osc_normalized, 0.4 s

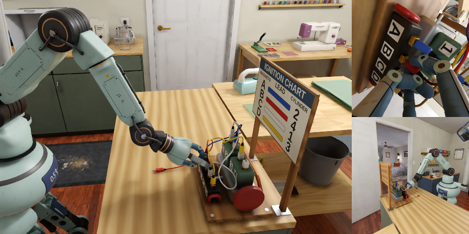R 637 -154 946, 82 -4 -57, 57 -3 82, 18, tips 0 28 103, 12 0 144, -10 2 143. Base. Camera 452 -806 1514, 11 86 -50, 99 -13 -1

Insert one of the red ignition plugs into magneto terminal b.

[0.002, -0.001, 0.006, 0.000, 0.000, 0.000, 0.61, 0.000, 0.000, 0.000, 0.235, 0.068, 0.093, -0.225, 0.079, 0.088, 0.000, 0.000, 0.000]
